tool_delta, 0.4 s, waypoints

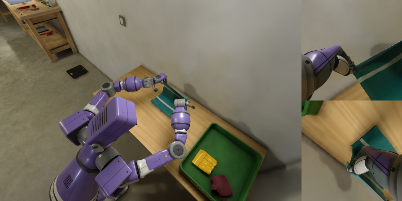R 322 839 658, 55 18 81, -12 98 -13, 0, tips 22 44 124, 16 55 126, 4 44 124, -13 47 122. L 152 813 840, 44 82 37, -62 57 -53, 0, tips 13 -39 125, 21 -52 126, 5 -51 126, -13 -47 122. Base. Camera 1778, 3 79 61, 100 -3 0

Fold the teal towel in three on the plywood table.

R496520480497500500500t496525488i503481493m501495497r500500500 L500532503499500500500t506472488i498519492m500509495r500499500 B500500500
